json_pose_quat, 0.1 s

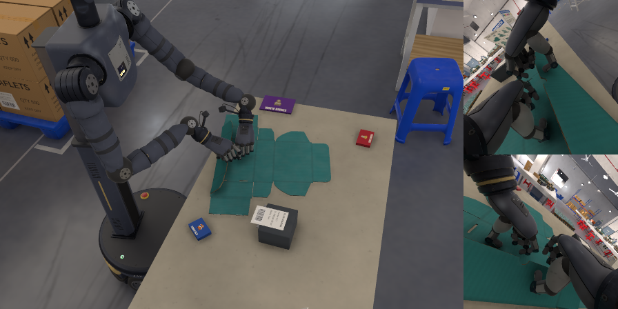R 480 -46 45, 24 -4 -97, 95 -19 25, 23, tips 17 21 105, 16 74 107, 6 43 74, -10 40 66, -21 39 60. L 511 20 4, -2 -16 -99, -2 99 -16, 26, tips 14 -18 108, 17 -75 108, 6 -43 74, -10 -40 66, -22 -39 60. Base. Camera 734 -1204 1264, -15 69 -71, 99 14 -7
{"right": {"position": [0.480, -0.046, 0.045], "rotation": [0.092, 0.766, 0.631, 0.083], "gripper": 0.023, "thumb": [0.017, 0.021, 0.105], "index": [0.016, 0.074, 0.107], "middle": [0.006, 0.043, 0.074], "ring": [-0.010, 0.040, 0.066], "little": [-0.021, 0.039, 0.060]}, "left": {"position": [0.511, 0.020, 0.004], "rotation": [0.012, 0.008, -0.997, 0.079], "gripper": 0.026, "thumb": [0.014, -0.018, 0.108], "index": [0.017, -0.075, 0.108], "middle": [0.006, -0.043, 0.074], "ring": [-0.010, -0.040, 0.066], "little": [-0.022, -0.039, 0.060]}, "base": [0.000, 0.000, 0.000]}

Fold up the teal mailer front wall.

{"right": {"position": [0.457, -0.044, 0.057], "rotation": [0.110, 0.734, 0.662, 0.101], "index": [0.016, 0.075, 0.107]}, "left": {"position": [0.505, 0.026, -0.019], "rotation": [0.027, 0.008, -0.996, 0.086], "gripper": 0.036, "thumb": [0.018, -0.006, 0.107], "ring": [-0.010, -0.040, 0.065], "little": [-0.021, -0.039, 0.060]}, "base": [0.000, 0.000, -0.001]}
